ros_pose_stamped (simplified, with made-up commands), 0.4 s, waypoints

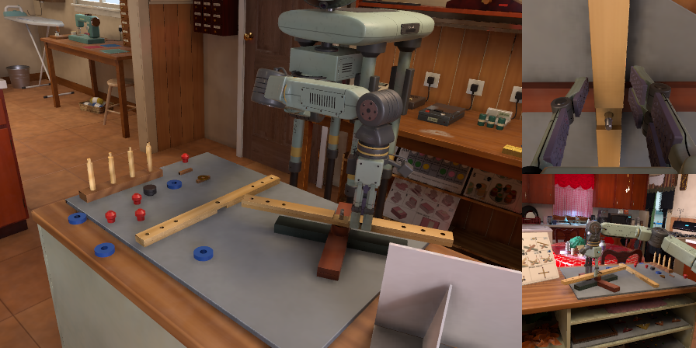R 600 483 88, 0 0 -100, 89 47 0, 47. Base. Camera 1354 914 556, -64 -65 -41, -72 69 4
pose: {position: {x: 0.5995, y: 0.4831, z: 0.0885}, orientation: {x: 0.517, y: 0.856, z: 0.000, w: 0.000}}
gripper: {position: 0.0467}
base: {forward: 0.0000, left: 0.0000, turn_left: 0.000}

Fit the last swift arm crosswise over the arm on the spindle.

pose: {position: {x: 0.6062, y: 0.4578, z: 0.1307}, orientation: {x: 0.480, y: 0.877, z: 0.000, w: 0.000}}
gripper: {position: 0.0518}
base: {forward: 0.0000, left: -0.0001, turn_left: 0.000}
